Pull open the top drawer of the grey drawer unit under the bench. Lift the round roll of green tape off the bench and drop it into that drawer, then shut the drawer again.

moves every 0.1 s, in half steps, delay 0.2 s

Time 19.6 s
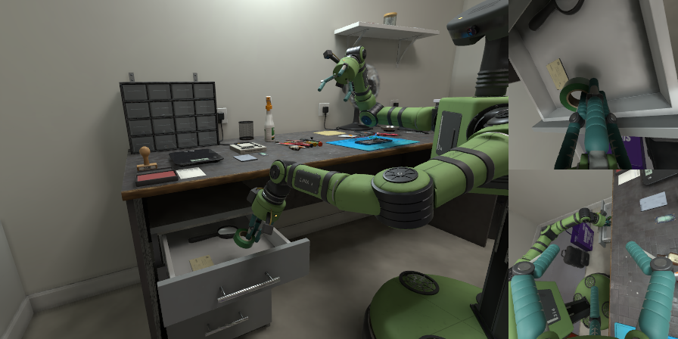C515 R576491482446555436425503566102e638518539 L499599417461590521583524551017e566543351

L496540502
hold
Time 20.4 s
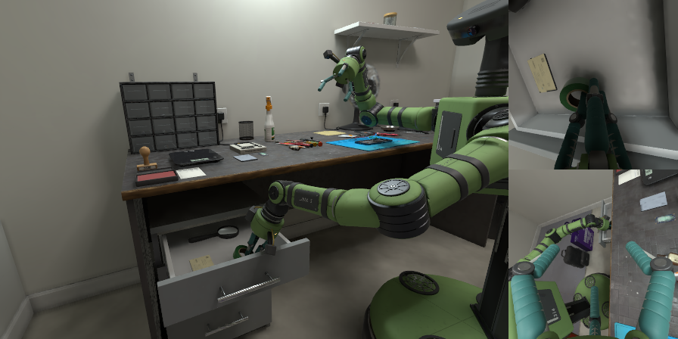C515 R576491482447555436425503566102e638518539 L498609417460589520578522558017e567547353

hold
hold
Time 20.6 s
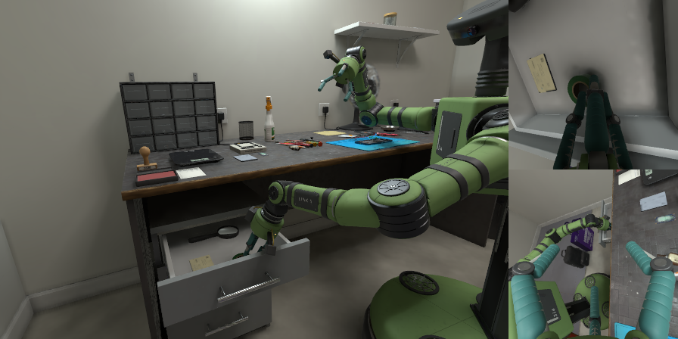C515 R576491482447555436425503566102e638518539 L498609417461590521578521559043e567547354

hold
L504488498
L509466494
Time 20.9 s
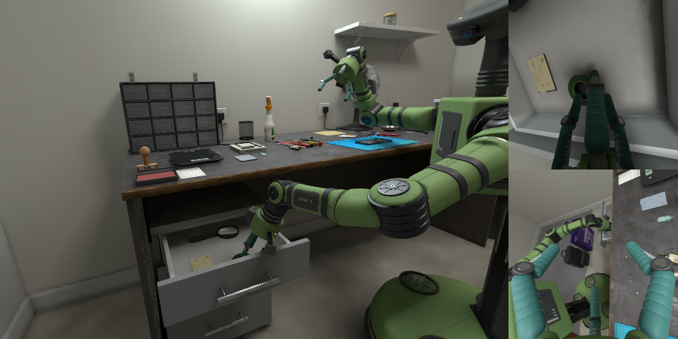C515 R576491482447555436425503566102e638519539 L498609417461590521578521559043e567547354

L514436490
L518410486
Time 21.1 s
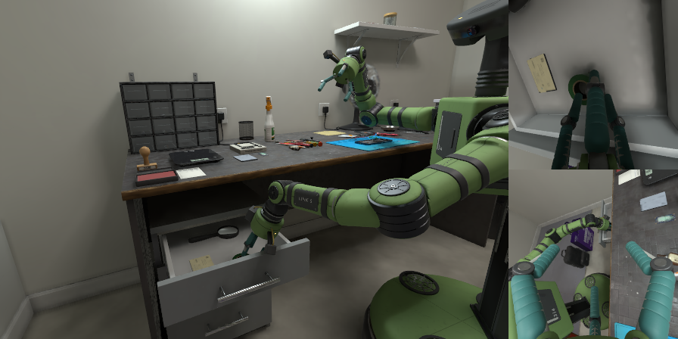C515 R576491482447555436425503566102e638519539 L499607417461590521578521558043e567546353

L522390481503498502500e501452453
L521378473508494505500
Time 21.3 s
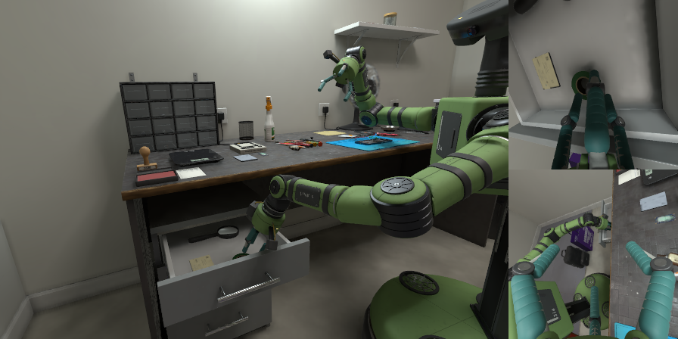C515 R576491482447555436425503566102e638519539 L500603416460589521578521559043e567545351

L519386455517490506500
L516410430527484510500
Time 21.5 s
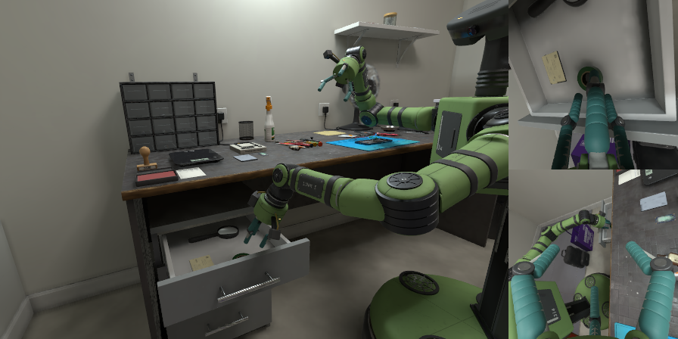C515 R576491482447555436425503566102e638518539 L502592414459589522577521560043e567540346

L517452405533482511500
L518496389536480511500
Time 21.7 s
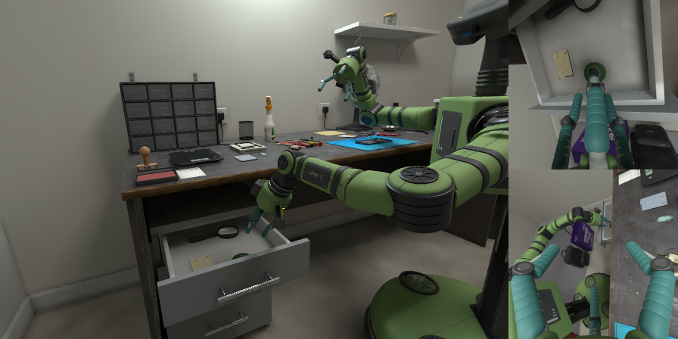C515 R576491482447555436425503566102e638518539 L503583410456586525575519564043e569537339

L521530383537478509500
L527552382536478506500
